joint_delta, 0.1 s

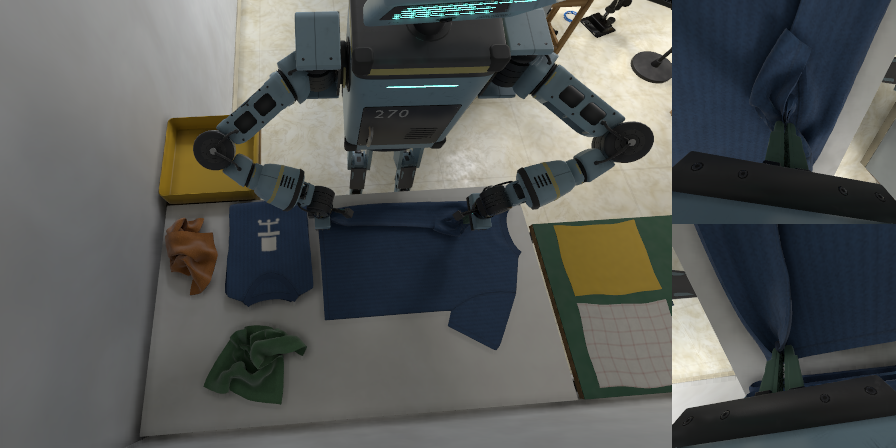R joints 81 57 -112 124 65 -68 -17, 267 -254 49, -12 1 -99, 99 1 -12, 4. L joints 94 50 -124 122 -109 62 -13, 291 240 62, -11 0 -99, -99 -1 11, 3. Torso joints 509. Base. Camera 686 -235 1114, -35 2 -94, 4 100 1

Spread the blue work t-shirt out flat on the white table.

R509490509474565487466496 L514490514460588515435498 B500500500
